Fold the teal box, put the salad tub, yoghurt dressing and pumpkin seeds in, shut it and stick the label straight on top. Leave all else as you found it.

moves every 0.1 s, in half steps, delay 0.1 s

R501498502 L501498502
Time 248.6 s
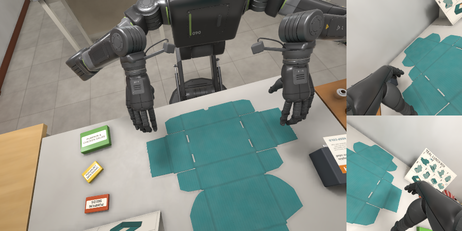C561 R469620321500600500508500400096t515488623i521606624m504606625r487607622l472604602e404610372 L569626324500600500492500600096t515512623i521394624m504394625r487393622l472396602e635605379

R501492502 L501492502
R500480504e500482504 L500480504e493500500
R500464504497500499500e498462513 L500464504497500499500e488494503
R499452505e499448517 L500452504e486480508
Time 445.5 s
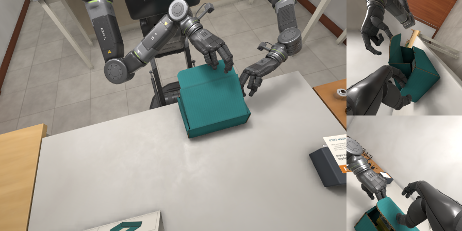C561 R528618360530586459551449431050t514517624i524582625m506582625r490540566l479539560e433623372 L554645351476578441588542520029t515476625i523427626m507437625r490460566l478461559e599610456

R507558465t501491500e478506506 L500516496505502497500i499524493m499489501
R504542467t502492500 L500520493503508510500i499525493m498487501
R502524473 L502524492503514521500i499525493m498487501
R501514478 L501524490503516528500i499525493m499488501
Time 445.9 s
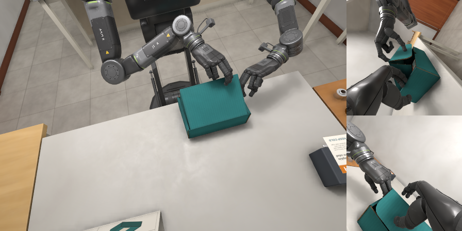C561 R529629356530587460551450430060t517507625i524582625m506582625r490540566l479539560e428625373 L555646350471576442587546518030t515476625i523427625m506434625r490460566l478461559e598612455

R502510480t499501500 L501526490501518529500i498525493
R504510479t498503500 L502528492499518529500m500493501
R502512480501502502500t497504500 L502528492498516524500
R501518486t497505500 L500524493501508513500m501496501
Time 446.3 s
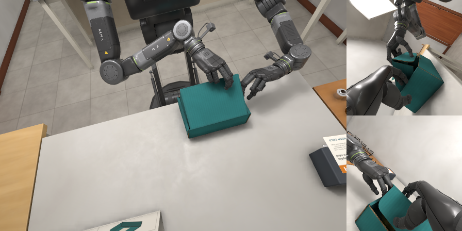C561 R529631353530587460551450430061t517506624i524582625m506582625r490540565l479539560e428625373 L554646349446565446574567507031t515476625i525432625m505427625r490460566l478461559e591620448

R500526488505500504500t497506500r500501502 Lm501497501e499500491
R499530491507500503500t497507500 Lm501498501
R499526491509500507500t497508500i500499501 Li496521494m501498501
R498518492513500511500r499501504
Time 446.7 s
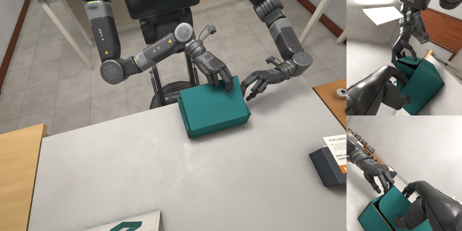C561 R529635353528588462552453429060t516507624i524583625m506582625r490540564l479539560e428625374 L554647349439560448569573504031t515476625i525432625m506428625r490460566l478461559e589622445

R496506493517500513500t498508500 Lm500497502
R494502494521500515500t498508500i499496500m500499500r500500501
R494502494520500514500t498507500r500500499 L500518496
R494504494512500509500i499495500 Li498521494
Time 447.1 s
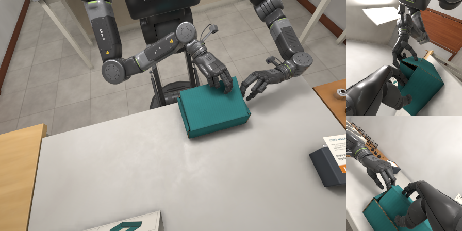C561 R529636354521593471555464425057t514512625i524585626m506584625r490541567l479539560e430624373 L554647349439560448569573503030t515476625i523431625m507430626r490460566l478461559e590622445

Rt500503499i499494500m500497500 Lm500497500
R496506493502500503500
Rt500501499i499493500m500496500
R496504498t501500500i499493500 Li498521493
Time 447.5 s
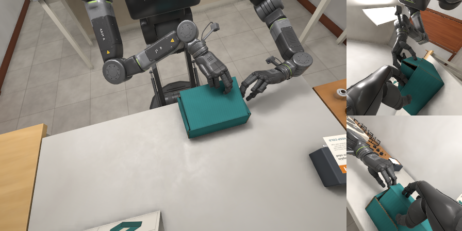C561 R528636354518595475556469423053t514515624i524584626m507583625r490541567l479539560e431624372 L554647349439560448569573503030t515476625i524431625m507430626r490460566l478461559e590622445

R494502506501502502500i499493500e501498497 Lm499498500
R493502516t500499501
R493500520500500500500t500497501m499497500
R495500519i500494499 L501514497i498520494
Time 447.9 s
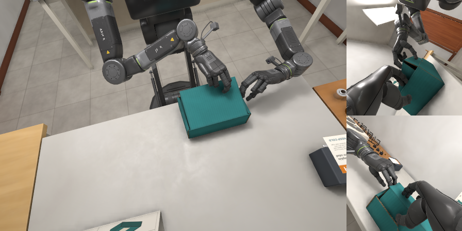C561 R528636356518595475556469423052t515515624i523582626m507582625r490541567l479539560e431623372 L554647349439560448569573503030t515476625i524432625m506430625r490460566l478461559e590622445

R497500511500500500500t501498500 L501500497
Rm500499500 L511486498503500493500i497518495m501500501
Ri500496500 L541476506503500493500
R497506499m501500500 L564468510506498494500i497513496m501498501
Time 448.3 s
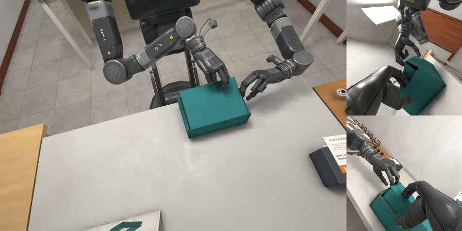C561 R527636359519595474555468423053t515512625i523580625m506580625r490541567l479539560e431625373 L554646349440562449570571504027t515476625i524437624m506431625r490460566l478461559e591621445

R496520505497500499500i500498500m501501500 L555464509515498491500i500501499m500499500
R495534508495500496500m500502500 L527464502525496487500i502486504
R495538508495500496500i500499500m500502500 L511462498530496484500i502483505
R496536505495500496500i500499500 L507464496532496483500i501487504m500501500
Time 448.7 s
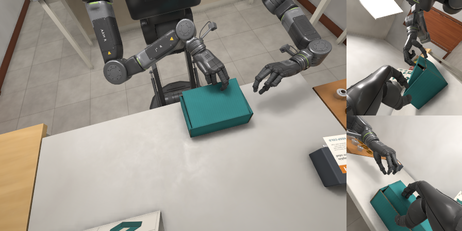C561 R527640360520594473555466424053t515512625i523579625m506581625r490541567l479539560e429626375 L564640351445570455574566513024t515476625i522444622m506430626r490460566l478461559e597613447

R496534505496500498500i500499500 L508464493532496483500e536446483
R497528502496500498500i501500500 L506466494535496484500
R498516501 L506466494535496484500i500499500
Ri500502500 L504468495528496485500
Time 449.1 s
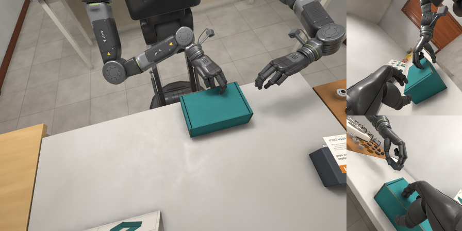C561 R527646361522593469554463425054t515512625i524579625m506583625r490541567l479539560e426629378 L567633350455585472580552529029t515475625i523432626m506431626r490460566l478461559e604603444

Rm500498500 L502480496515498491500
R499502498
Ri500501500
Rm500497500
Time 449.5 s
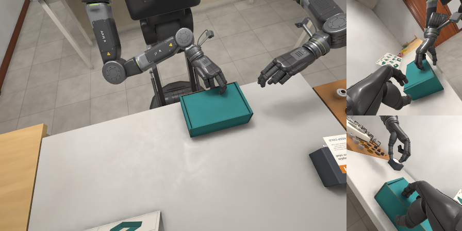C561 R527647361522592469554462425055t515512625i524581625m506583625r490541567l479539560e426629379 L568629350462591483583542536030t515476625i523431626m506431626r490460566l478461559e607598440

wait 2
Rm501496500 L497500499
L496500498
hold
L499498498
hold
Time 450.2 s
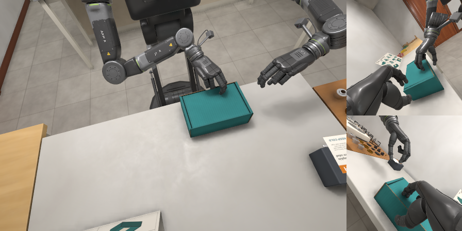C561 R527647361522592469554462425055t515512625i524582625m507583625r490541567l479539560e426629379 L567630350461591482583542536030t515476625i523431626m506431626r490460566l478461559e606599440

Rm500496500
R492480498503498501500e499490487 L510502494497490502500t500503500i500497500m500497500
R484452493m500495500e497480476 L528506485491476505500
R475438482501490502500m500499500 L540508481488466507500t500502500
R467450473503480505500m500502500 L543508479486464508500
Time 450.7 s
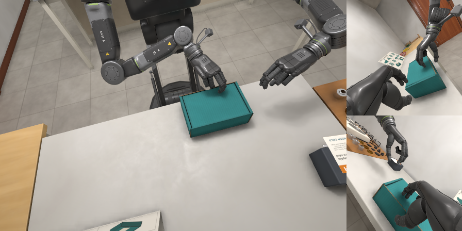C561 R525643360522593470555462425053t515512625i524582625m507579625r490541567l479539560e425627376 L570630348461589477579545541034t515478625i523429626m506429626r490460566l478461559e607599442

R460468461504472507500m500503500 L542510480486464508500
R458476453504466507500 L540510478486464508500
R459480450504462507500 L539508479486464508500
R459482450504462507500 L542508480485464507500
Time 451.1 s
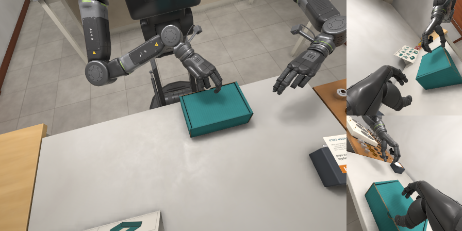C561 R518635353523594476569467436054t515512625i524582625m507581625r490541567l479539560e414619368 L580632343464584459564554555035t515478625i523428626m506428626r490460566l478461559e606600450

R457482451504462507500 L542510480485464507500e487522524
R458482453505462509500 L540510478485464507500
R458482453505462509500 L539510479486464508500
R458482453505462509500 L540508478486464508500
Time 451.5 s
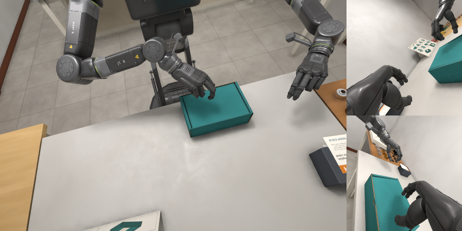C561 R510632343523596485586473457054t515512625i524582625m507582625r490541567l479539560e399604360 L589634338472577443545563563035t515478625i523428626m506428626r490460566l478461559e603605455

R457484451507464508500 L540510478485464507500
R459482450506464506500 L539510476485464507500
R460482452504462507500 L538510477486464508500
R459482455504462507500 L538508477486466508500
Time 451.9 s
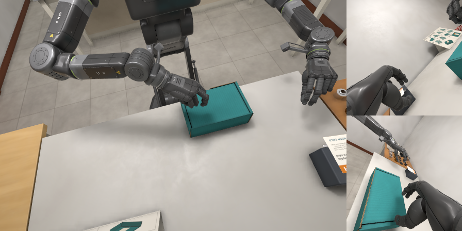C561 R501628333520598494596479480054t515512625i524582625m507582625r490541567l479539560e392589356 L598636333485569430524572565035t515478625i523428626m506428626r490460566l478461559e596614456

R470486469503472505500 L539510479485464507500
R486492488 L538508477485464507500
R497498499501496502500 L535512472487468505500
R499498503 L530516464490474506500e451538453
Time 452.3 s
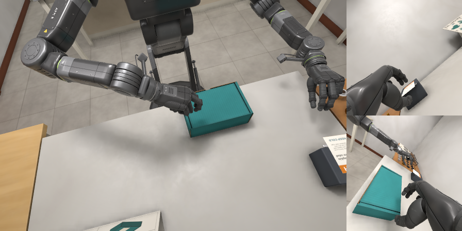C561 R496626327518598499598482498054t515512625i524582625m507582625r490541567l479539560e391585354 L607638328500561421504579561035t515478625i523428626m506428626r490460566l478461559e586624454

L520526451493484504500e457530437
L512534442497492502500e463520422
L504530453
hold
